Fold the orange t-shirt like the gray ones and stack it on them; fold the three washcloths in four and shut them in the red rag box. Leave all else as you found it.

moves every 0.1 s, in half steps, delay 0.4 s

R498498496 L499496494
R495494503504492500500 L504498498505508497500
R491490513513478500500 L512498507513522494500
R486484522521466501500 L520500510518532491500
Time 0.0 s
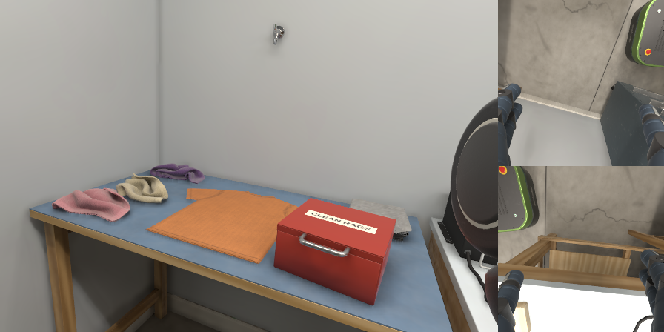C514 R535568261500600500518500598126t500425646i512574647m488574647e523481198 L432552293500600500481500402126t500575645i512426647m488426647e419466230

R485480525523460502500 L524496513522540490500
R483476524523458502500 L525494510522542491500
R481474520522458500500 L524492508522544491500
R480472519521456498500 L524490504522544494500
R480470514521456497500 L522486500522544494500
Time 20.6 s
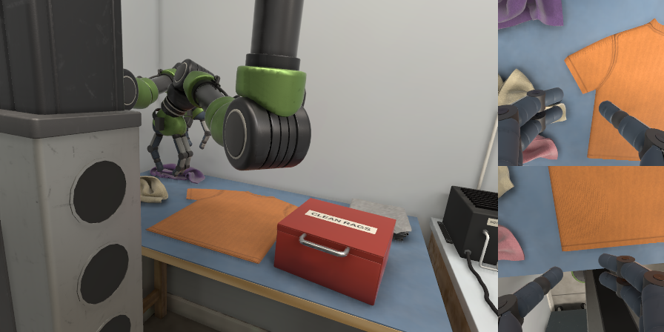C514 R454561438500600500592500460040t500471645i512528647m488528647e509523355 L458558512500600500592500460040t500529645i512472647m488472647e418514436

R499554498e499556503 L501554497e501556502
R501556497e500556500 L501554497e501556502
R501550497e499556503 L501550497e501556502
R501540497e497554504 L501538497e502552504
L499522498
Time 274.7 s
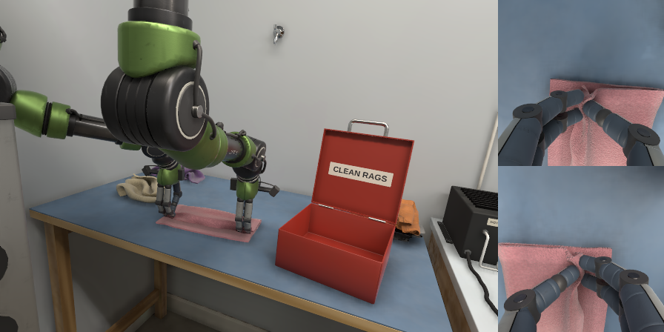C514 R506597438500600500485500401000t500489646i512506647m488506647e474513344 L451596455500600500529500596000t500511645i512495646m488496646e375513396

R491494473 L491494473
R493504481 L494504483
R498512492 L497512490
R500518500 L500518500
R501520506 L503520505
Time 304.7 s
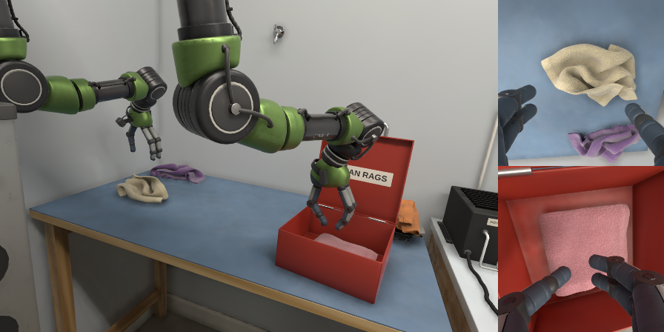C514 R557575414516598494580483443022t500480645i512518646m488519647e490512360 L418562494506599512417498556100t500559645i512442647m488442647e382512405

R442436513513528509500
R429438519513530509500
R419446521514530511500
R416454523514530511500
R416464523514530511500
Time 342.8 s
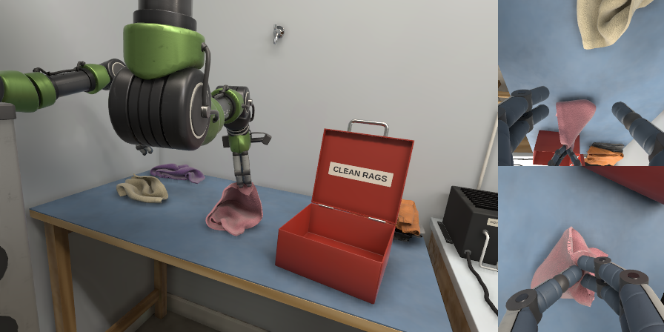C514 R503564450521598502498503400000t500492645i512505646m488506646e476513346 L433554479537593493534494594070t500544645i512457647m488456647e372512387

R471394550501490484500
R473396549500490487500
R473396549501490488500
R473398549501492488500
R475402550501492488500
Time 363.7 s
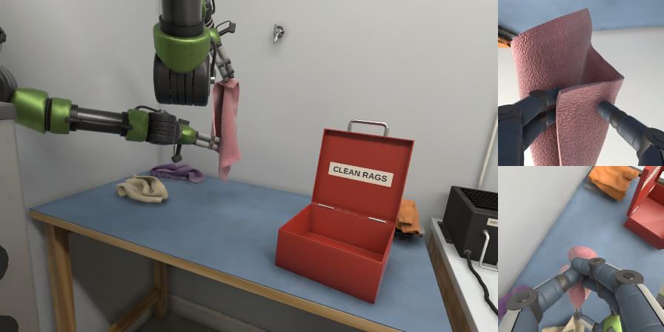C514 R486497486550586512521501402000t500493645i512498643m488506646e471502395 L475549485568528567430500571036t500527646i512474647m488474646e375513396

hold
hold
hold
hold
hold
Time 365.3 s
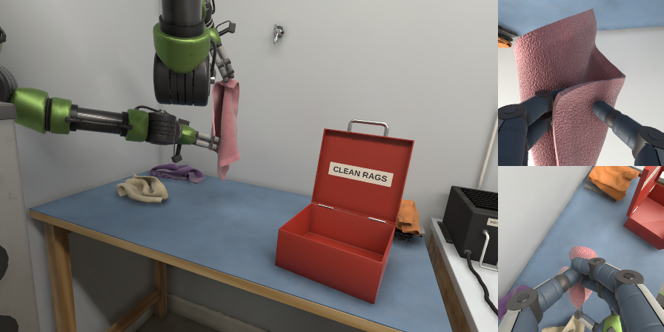C514 R486497486550586512521501402000t500493645i512498643m488506646e471502395 L475549485568528567430500571022t500520646i512482647m488481647e375513396

Lt500495500i500506500m500505500
Lt500495500i500506500m500505500
Lt500495500i500506500m500505500
Lt500495500i500506500m500505500
Lt500495500i500506500m500505500
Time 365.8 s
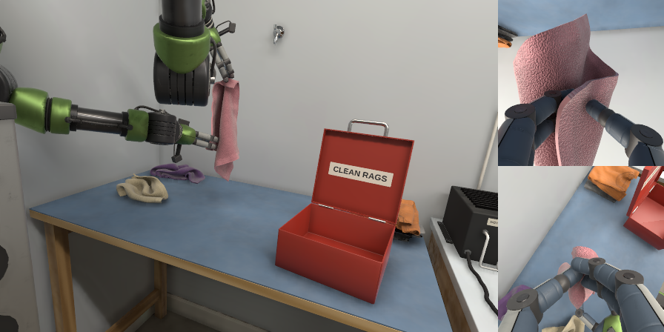C514 R486497486550586512521501402000t500493645i512498643m488506646e471502395 L475549485568528567430500571007t500513646i512490647m488488647e375513396

Lt500494500i500506499m500505500
Lt500495499m500506499
Lt500497498i500505498m500507499
Lt500490496i500510496m500506497
Lt500481490i500517492m500513493
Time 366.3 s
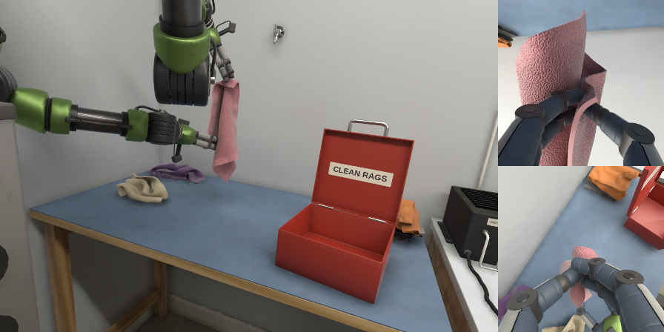C514 R486497486550586512521501402000t500493645i512498643m488506646e471502395 L475549485568528567430500571000t500509647i512494649m488493647e375513396

Lt500472484i500523488m500519489
Lt500472483i500524487m500521489
hold
hold
hold
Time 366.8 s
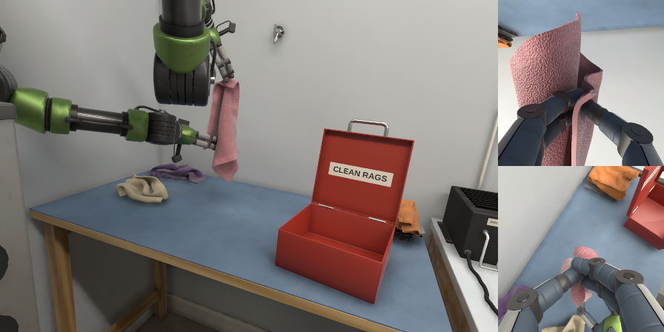C514 R486497486550586512521501402000t500493645i512498643m488506646e471502395 L475549485568528567430500571000t500507646i512496648m488495647e375513396

hold
hold
hold
hold
hold
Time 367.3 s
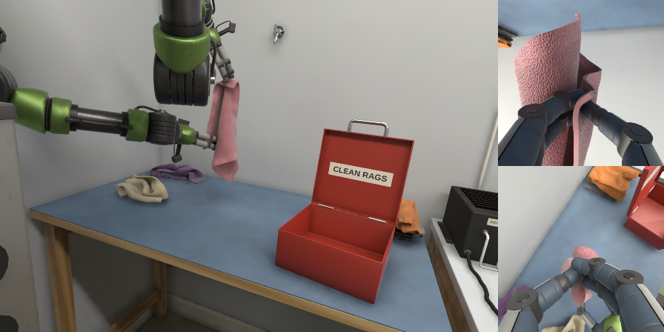C514 R486497486550586512521501402000t500493645i512498643m488506646e471502395 L475549485568528567430500571000t500507646i512496648m488496646e375513396

hold
hold
hold
hold
hold
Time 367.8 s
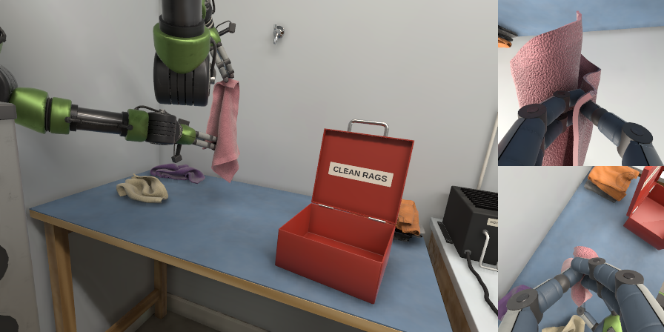C514 R486497486550586512521501402000t500493645i512498643m488506646e471502395 L475549485568528567430500571000t500507646i512496648m488496646e375513396

hold
hold
hold
hold
hold
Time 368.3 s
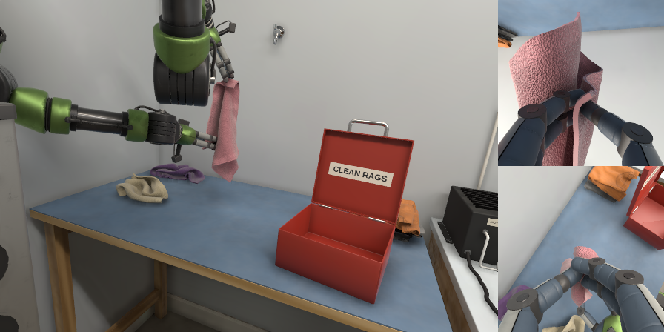C514 R486497486550586512521501402000t500493645i512498643m488506646e471502395 L475549485568528567430500571000t500507646i512496648m488496646e375513396

hold
hold
hold
hold
hold
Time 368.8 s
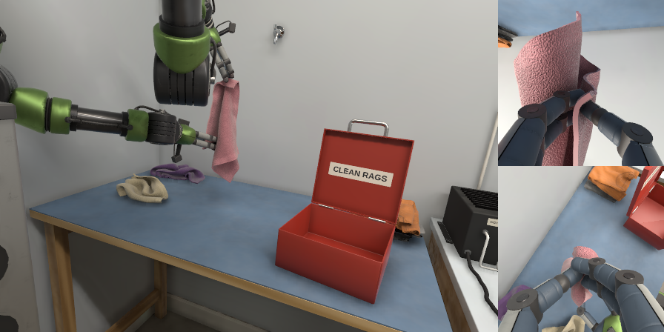C514 R486497486550586512521501402000t500493645i512498643m488506646e471502395 L475549485568528567430500571000t500507646i512496648m488496646e375513396

hold
hold
hold
hold
R507494492501502502500 L497492495498504505500
R514488487500502504500 L495484494498508510500
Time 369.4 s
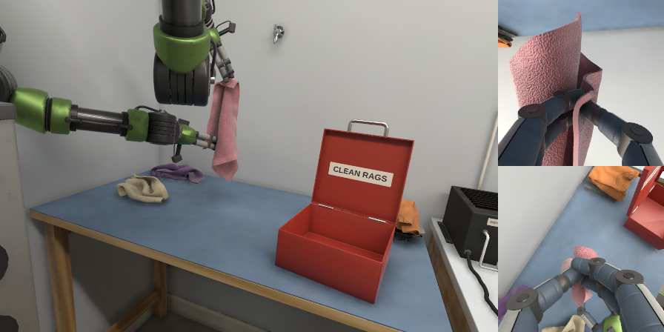C514 R486497486550586512521501402000t500493645i512498643m488506646e471502395 L475549485568528567430500571000t500507646i512496648m488496646e375513396

R522484481501502506500 L491478491497512517500
R526482476500504509500 L488474490498514519500
R530484474500504509500 L488472488497514521500
R532484474500504509500 L486470489495516522500
R535486472500504509500 L485470487494516525500
R534488470499506512500 L485468487495518527500
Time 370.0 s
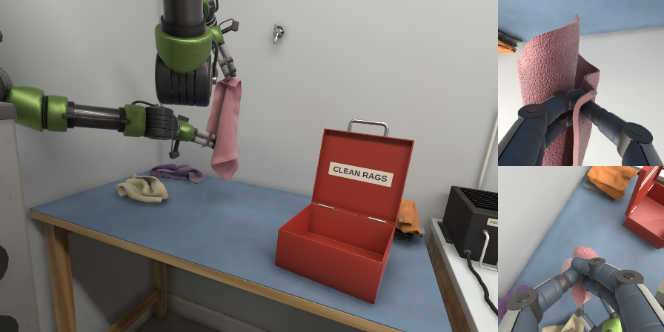C514 R488495484547587512520502402000t500493645i512498643m488506646e473502394 L474546484570534563434496575000t500507646i512496648m488496646e373513394

R536492469499506512500 L484466486496520529500
R535496467500506513500 L484468486494520529500
R537498466500506513500 L482468486494522529500
R536502465500506513500 L484468486493522532500
R536508465500506513500 L482468486493524532500
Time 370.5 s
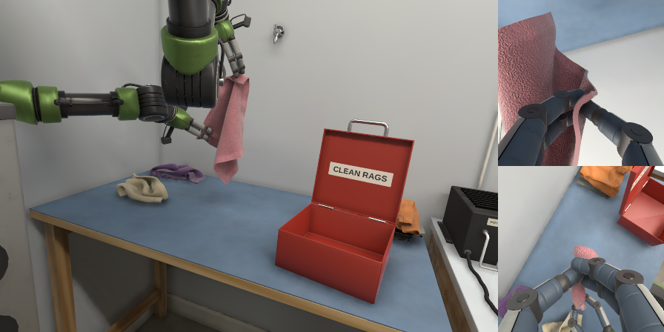C514 R495493479541591510517503401000t500493645i512498643m488506646e476503394 L471541482569548554444488582000t500507646i512496648m488496646e369513392

R535514463500506513500 L481470485494524534500
R534520464500506513500 L481472485494524534500
R531524463500506513500 L481474485494524534500
R529532464498506514500 L481478485492524535500
R527538465498506514500 L483482484493524537500
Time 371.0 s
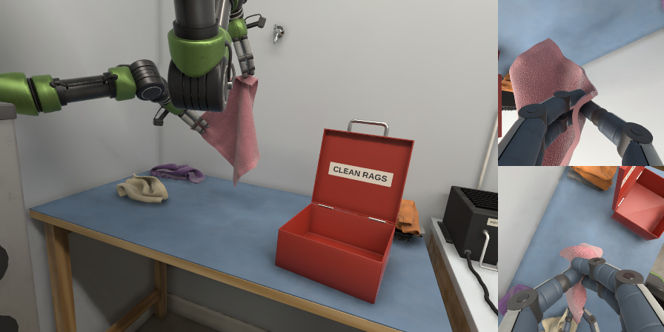C514 R502495472533594508512504401000t500493644i512498643m488506646e481505390 L468535479564565541461482590000t500507646i512497648m488496647e369512391

R524546466498506514500 L481488485493524537500
R520550468500506513500 L481492485492524535500
R517556467500506513500 L481494485492524535500
R514558469500506513500 L483496484494522534500
R510558471500506513500 L483496484493522532500
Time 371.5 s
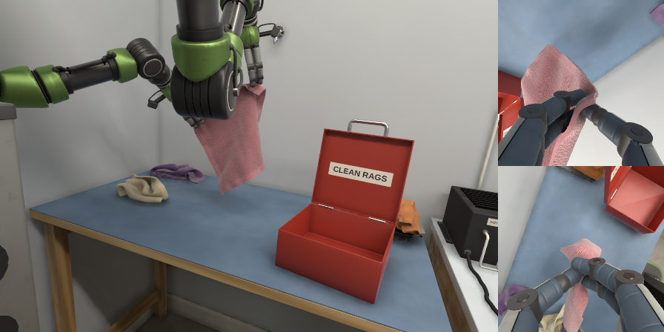C514 R508501466523597506508504400000t500493644i512498643m488506646e484507383 L464532476552581528481479596000t500506646i512497647m488496647e372513393

R507558472500506513500 L484498486493522532500
R503558474500506513500 L484498486493520530500
R501556475501506511500 L485498487494520529500
R499554476501506511500 L485498487495518527500
R497552479501504511500 L486498489494518525500
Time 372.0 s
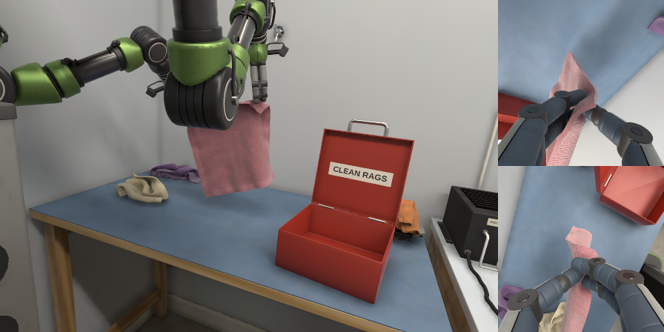C514 R510513460514599505503505400000t500493644i512498643m488506646e484510373 L460531473536592517501482598000t500506646i512497647m488496647e376513396

R496548482500504509500 L486498489496516524500
R494546483500504509500 L488498488495516522500
R492542484500504509500 L488498490494514521500
R493538486 L489498492495512518500
R495526489500502504500 L492498493497508512500
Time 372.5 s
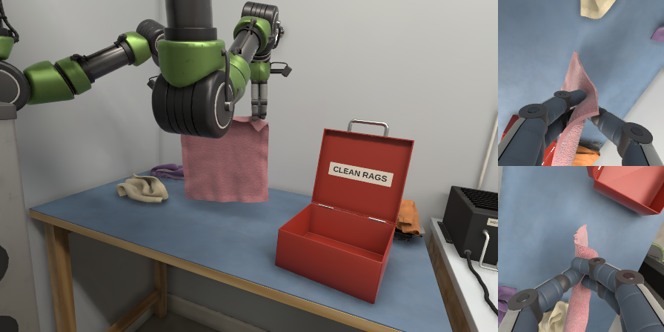C514 R510524456507600505500505400000t500494644i512498643m488507646e482512364 L457531471519598510516487598000t500506646i512497647m488496647e381513400

hold
L496498497
hold
hold
hold
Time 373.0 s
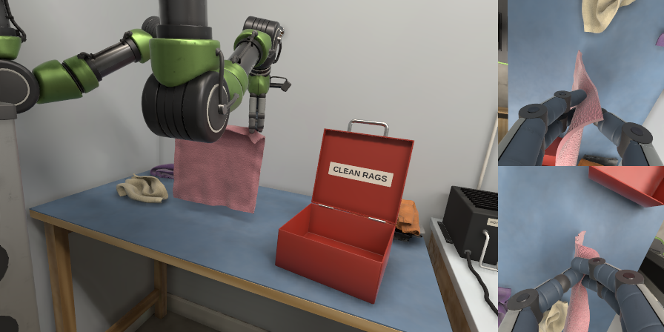C514 R509531454502600505497505400000t500494644i512498643m488507647e480513360 L456531470509599506525492596000t500506646i512497647m488496647e383513401

hold
hold
hold
hold
hold
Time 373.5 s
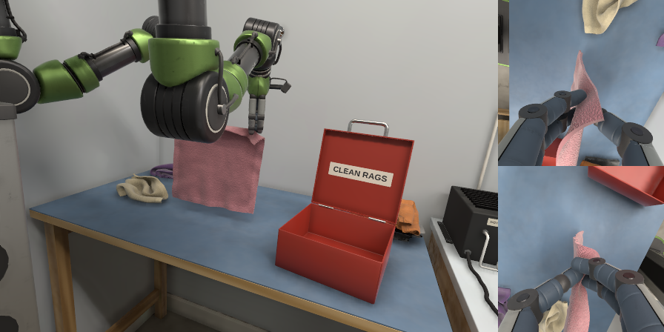C514 R509531454502600505497505400000t500494644i512498643m488507647e480513360 L456531470509599506525492596000t500506646i512497647m488496647e383513401

hold
hold
hold
hold
hold
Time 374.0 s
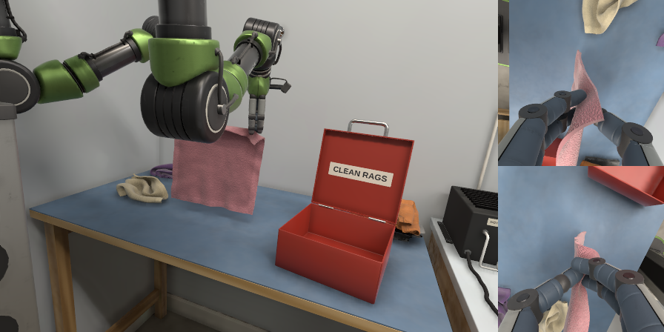C514 R509532454502600505497505400000t500494644i512498643m488507647e480513360 L456531470509599506525492596000t500506646i512497647m488496647e383513401

hold
hold
hold
hold
hold
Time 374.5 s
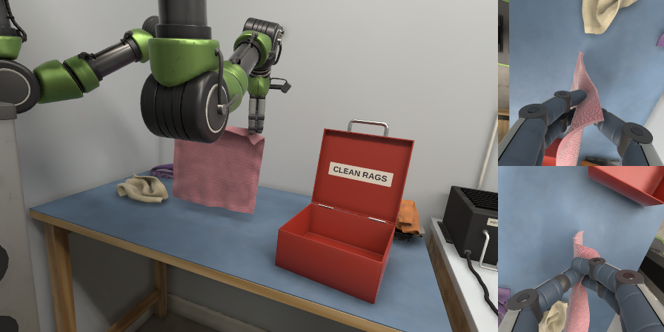C514 R509532454502600505497505400000t500494644i512498643m488507647e480513360 L456531470509599506525492596000t500506646i512497647m488496647e383513401

hold
hold
hold
hold
hold
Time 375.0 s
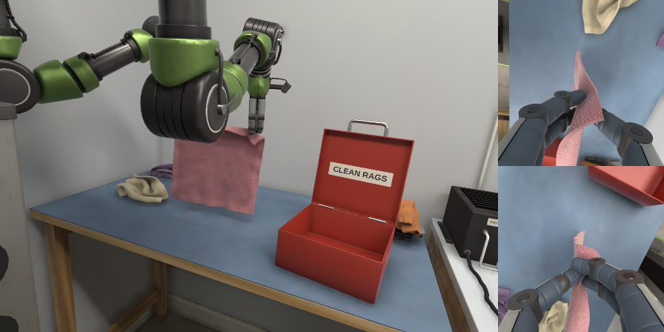C514 R509532454502600505497505400000t500494644i512498643m488507647e480513360 L456531470509599506525492596000t500506646i512497647m488496647e383513401

hold
hold
hold
hold
hold
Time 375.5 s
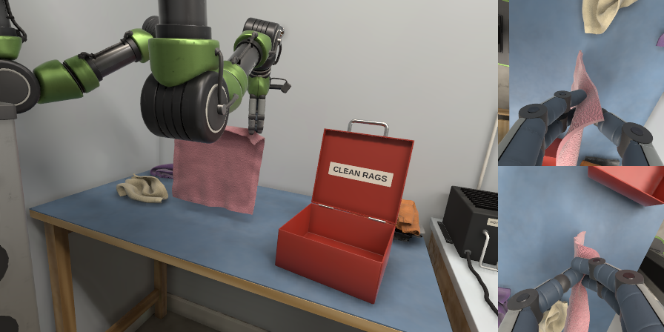C514 R509532454502600505497505400000t500494644i512498643m488507647e480513360 L456531470509599506525492596000t500506646i512497647m488496647e383513401

hold
hold
hold
hold
hold
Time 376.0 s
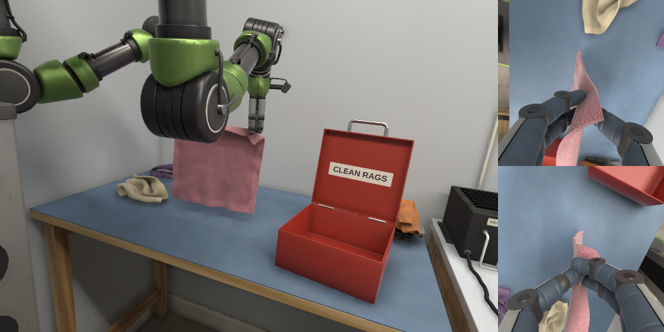C514 R509532454502600505497505400000t500494644i512498643m488507647e480513360 L456531470509599506525492596000t500506646i512497647m488496647e383513401

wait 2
R497500490 L496500491
R495502480 L490502480
R490508461 L485508460
R483512442 L479514443
R477518420 L472520420
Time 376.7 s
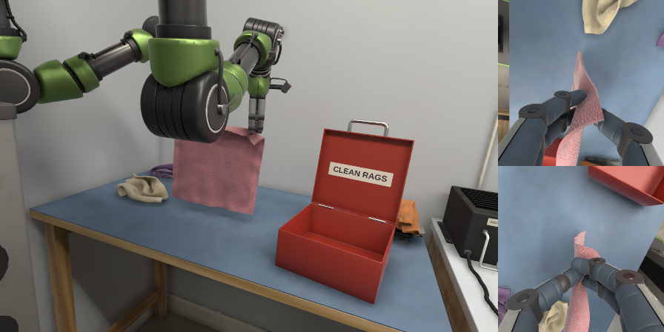C514 R509532454502600505497505400000t500494644i512498643m488507647e480513359 L456531470509599506525492596000t500506646i512497647m488496647e383513401

R472520402 L468520402
R466518383 L464518384500500500500
R464512375500500500500 L460514377
R465510388 L465512390
R476514418 L472516420
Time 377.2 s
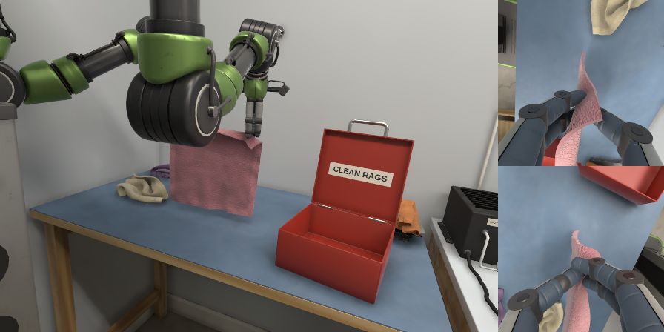C514 R506535442502600505497505400000t500494644i512498643m488507647e476513347 L452534458509599506525492596000t500506646i512497647m488496647e375513395

R495536480 L491538482
R514562542 L510562544
R528578591 L527578592
R537580618 L534580617
R541576625 L536578625
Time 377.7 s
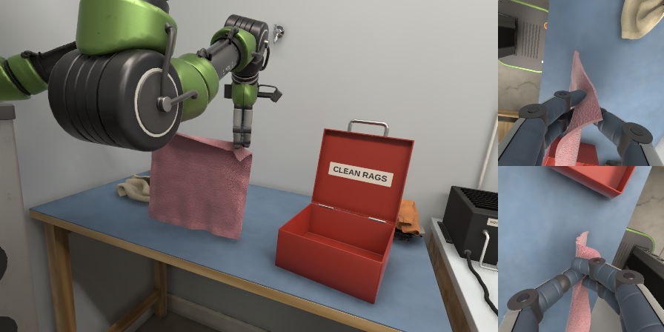C514 R500537424502600505497505400000t500494644i512498643m488507647e468509327 L446537439509599507526491596000t500506646i512497647m488496647e361511390

R538572624 L535574623
R534570617 L533572618
R533570609 L529572610
R530570599 L527572600
R528570591 L522570591
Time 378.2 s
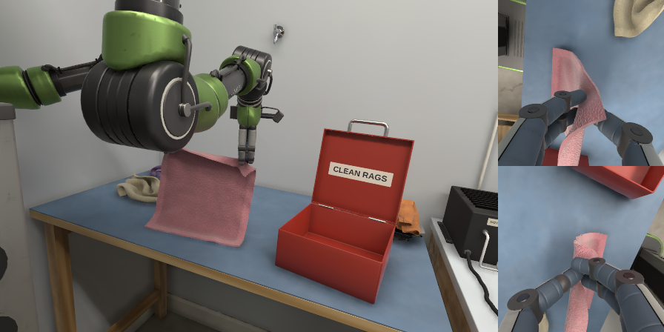C514 R506552442502600504497504400000t500494644i512498643m488507647e475513344 L452552458508600505526493596000t500506646i512497647m488496647e372513393

R523566580 L521566579
R520560568 L517562567
R516548552 L512550552
R511536537 L508538539
R506520522 L504522522
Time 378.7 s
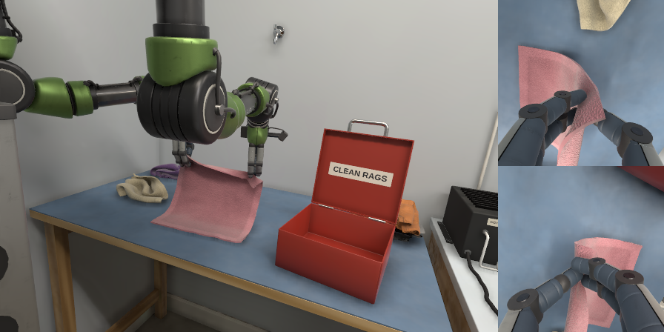C514 R512567462501600504497504400000t500494644i512498643m488507647e481512363 L458566478508600505526493596000t500506646i512497647m488496647e384512403

R503510510
hold
hold
hold
hold
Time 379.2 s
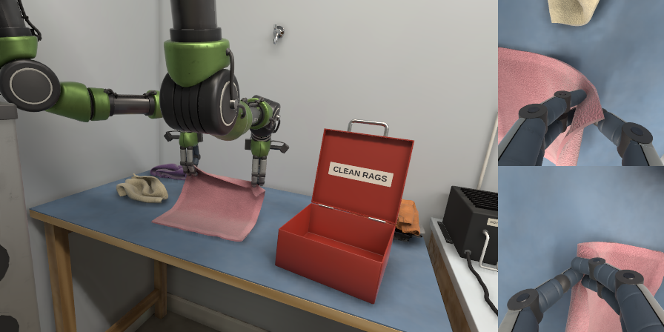C514 R514575471502600504497504400000t500494644i512498643m488507647e484511370 L461575487508599506526492596000t500506646i512497647m488496647e389511408

R495496489 L491500486505500497500
R485494474 L484500472511500495500
R475498454 L475504454516502492500
R469502437 L468508440519502493500
R466512425 L465518428519502493500
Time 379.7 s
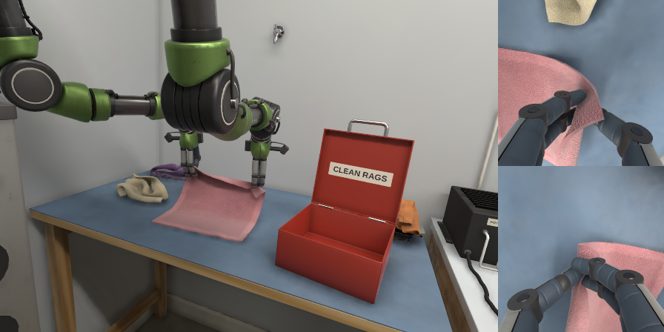C514 R514576471502600505497505400000t500494644i512498643m488507647e484511370 L461575487509599507526491596000t500506646i512497647m488496647e389511408

R463520420 L464526422518502491500
R462534418 L465536424518502491500
R463546420 L464544426518502491500
R463554420 L466550430516502492500
R464558422 L467554432516502492500
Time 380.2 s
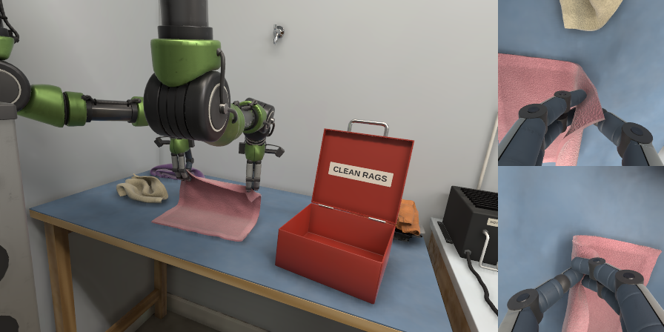C514 R509577460502600505497505400000t500494644i512498643m488507647e480513358 L456578476513598518526479594000t500506646i512497647m488495647e377513397

R467556427 L468552440516502492500
R468552433 L472550447518502491500
R475544443 L476544456518502491500
R482534453 L483538464518502491500
R490528469 L487530473513502494500
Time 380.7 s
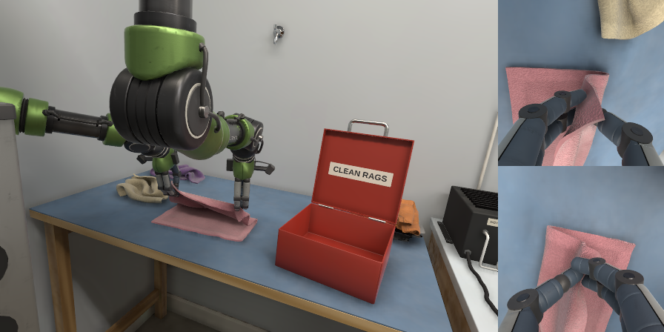C514 R501588444502600505497505400000t500494644i512498643m488507647e475513344 L449587463518594529526467591000t500506645i512497647m488495647e365512389

R497524484 L490526480
R501522497 L494522487
R503518507 L496516491
R503512507 L496510495
R503506505
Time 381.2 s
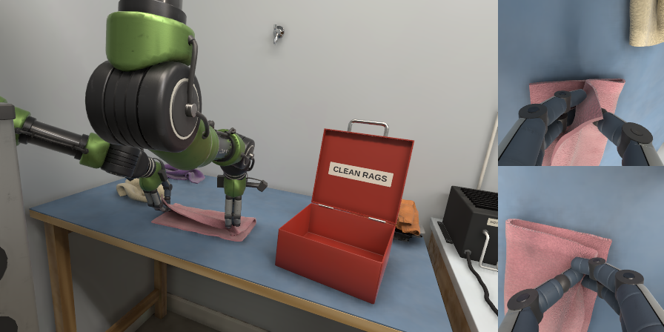C514 R498595436502600505497505400000t500494644i512498643m488507647e473512338 L446595457522590538525457587000t500506645i512497647m488495647e360511389

hold
hold
hold
Rt500519489i500492495m500483491 L498498496t500478487i500517490m500516491
Rt500503496i500507500m500498497 L498494496t500496495i500499497m500500497
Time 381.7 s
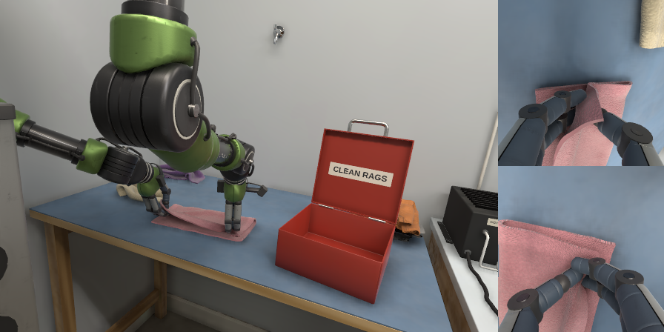C514 R498598437502600505497505400000t500494644i512498643m488507647e474512339 L446597456523590538525457586000t500506645i512497647m488495647e360511389

Rt500484501i500518503m500515500 L497492493t500515499i500480500m500484499
R501500502t500479502i500523503m500521501 L493488490t500522500i500475500m500478500
Rt500475502i500524503m500523501 L493486486t500527502i500473500m500475501
R501498502t500486501i500522501 L494486483t500516501i500485500m500485501
R501498502t500495500i500518500m500510499 L493488481t500507501i500494500m500493500
R501498502i500514500 L492490479t500501500m500499500
R501496502i500505500 L490490478t500499500
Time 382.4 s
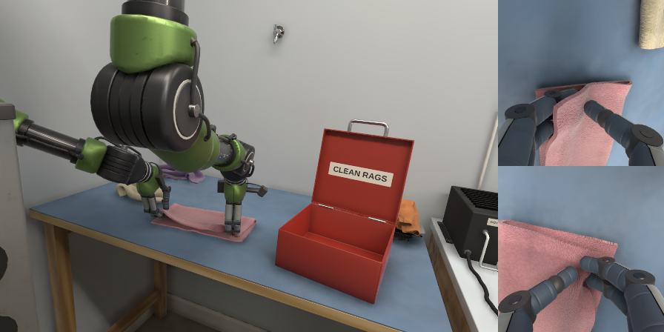C514 R498598437502600505497505400021t500479645i512515646m488520647e474512340 L445595455522590538525457587024t500521645i512480647m488480646e359511389

R500492500t500505499i500494500m500495500 L489488477
R498480501t500511497i500487499m500489499 L483484479
R496468502t500499500i500496501m500496501 L479478479
R489450505t500502500i500499500m500499500 L472462483
R484434512t500494502i500503501m500501501 L463448487
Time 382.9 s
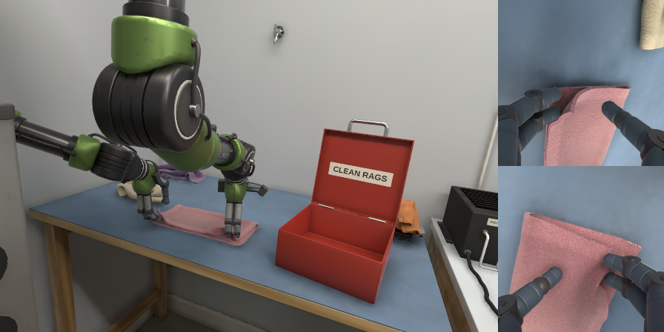C514 R499597438502600505497505400046t500470645i512533646m488534646e474512340 L444593452523589538525457587045t500532645i512470647m488470647e355510389

R476420519 L455428495
R472418520 L453418500
R477438516i500501500 L463434502
L479460502
R495486503
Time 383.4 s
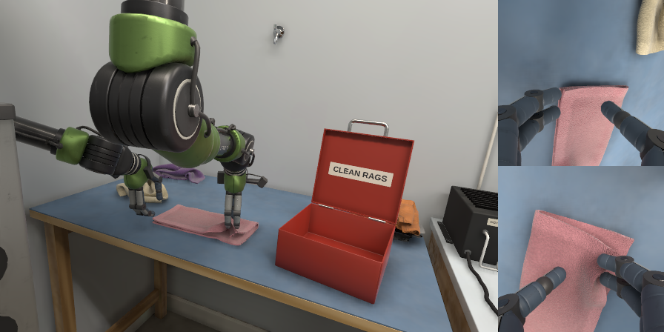C514 R497589439502600505497505400037t500473645i512527646m488528646e474512338 L439587448523590538525457587044t500531645i512470647m488470647e346507386

hold
hold
hold
R494500501500492500500t500496500i500504500m500504500
R490500503500484500500t500494500i500506500m500506500
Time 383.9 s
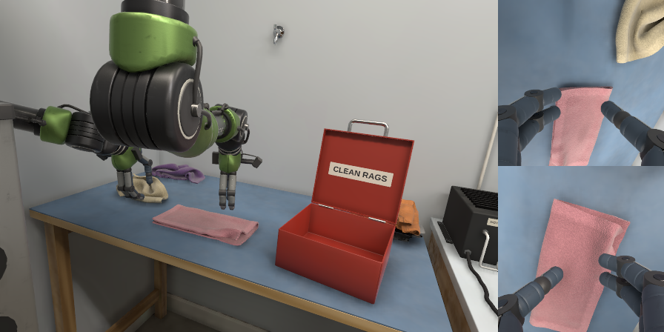C514 R494580442502600505497505400040t500471646i512528647m488528647e475512338 L433577449523590538525457587044t500531645i512470647m488470647e341505382

R485500505500478500500
R484500508498474501500
R482500509498470501500
R480500510498466501500
R478500509500464500500
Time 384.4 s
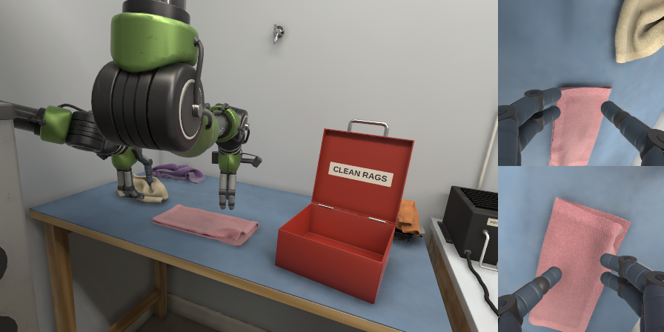C514 R493580442502600505502505400047t500467646i512532647m488531647e475512339 L433577449523590538525457587044t500531645i512470647m488470647e341505382

R478502509500462500500
R476502510497460499500
R477502511497458499500
R475504512498456501500
R475504512498454501500
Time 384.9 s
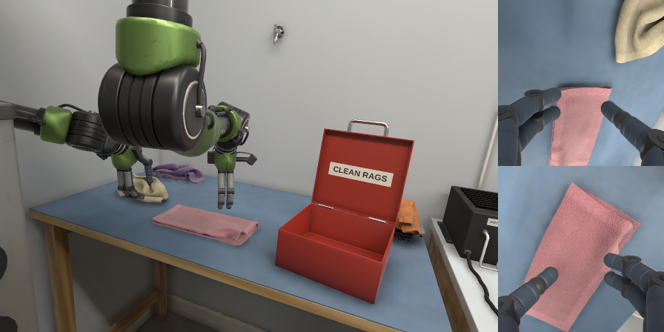C514 R489580444501600504524504403051t500465646i512534647m488533647e475512342 L433577449523590538525457587044t500531645i512470647m488470647e341505382

R475506512498454501500
R477506511498454501500
R476508510498454501500
R476510510498454501500
R476518510498454501500
